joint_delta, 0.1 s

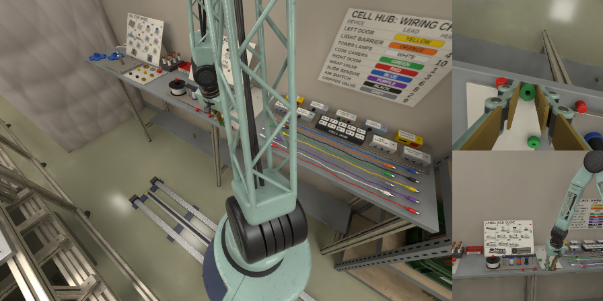R joints 35 24 141 -83 15 -50, 429 -384 31, 4 -34 -94, 99 10 0, 28. Torso joints 48. Base. Camera 25 148 612, 37 -51 -77, -81 -59 0

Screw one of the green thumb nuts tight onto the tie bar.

R500487497555503443489 B500500500
